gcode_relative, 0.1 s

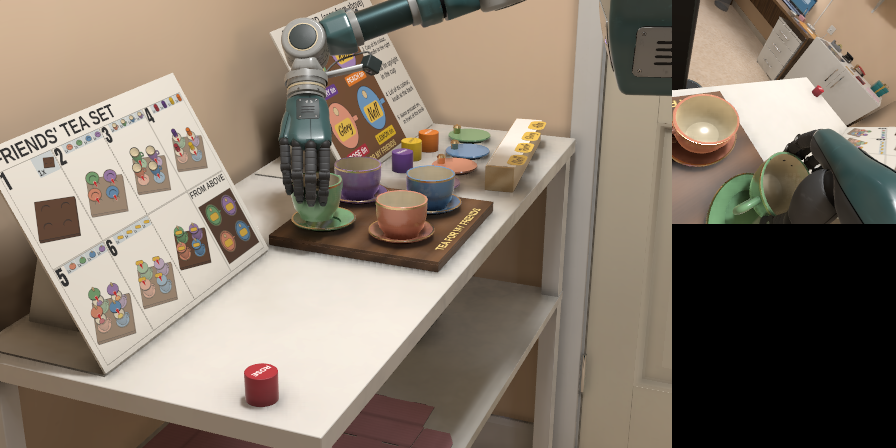R 494 -274 871, 0 1 -100, -18 98 1, 67, tips 15 5 124, 21 87 125, 4 88 125, -13 82 122, -28 84 109. Base. Camera 207 1291 1433, 15 -92 -36, -99 -16 -2

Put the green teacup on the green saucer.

G91 G1 X-1.3 Y-6.7 Z0.3 A-0.2 B0.1 C3.4 S52.5
